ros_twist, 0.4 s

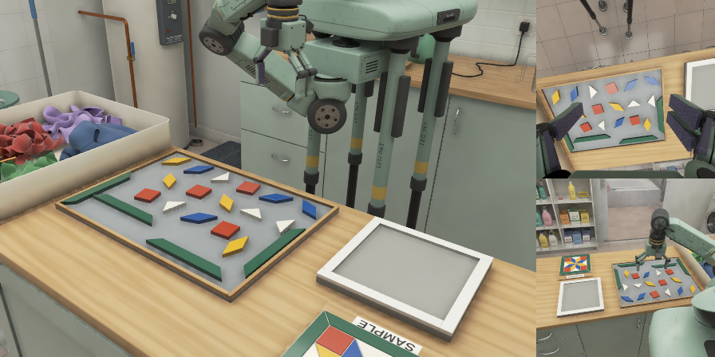R 534 122 262, 0 0 -100, 0 100 0, 120. Base. Camera 1268 841 576, -62 -64 -46, -72 69 1

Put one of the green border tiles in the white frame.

twist: {linear: {x: 0.000, y: 0.000, z: 0.000}, angular: {x: 0.00, y: 0.00, z: 0.00}}
gripper: {position: 0.120}
cmd_vel: {linear: {x: 0.029, y: 0.006}, angular: {z: 0.000}}
